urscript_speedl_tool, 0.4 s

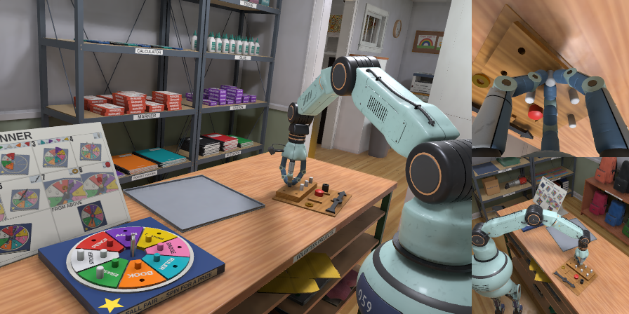R 245 454 1337, 0 100 1, 27 0 96, 8, tips 0 -12 146, 11 6 146, -10 5 146. Base. Camera 502, 3 27 96, 100 -10 0

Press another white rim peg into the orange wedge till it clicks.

speedl(in_tool([0.001, -0.002, -0.047, 0.00, 0.00, 0.00]), a=5)
rq_move(255)
set_thumb([0.000, 0.000, 0.000])
set_index([0.000, 0.000, 0.000])
set_middle([0.000, 0.000, 0.000])
set_base([0.000, 0.000, 0.000])
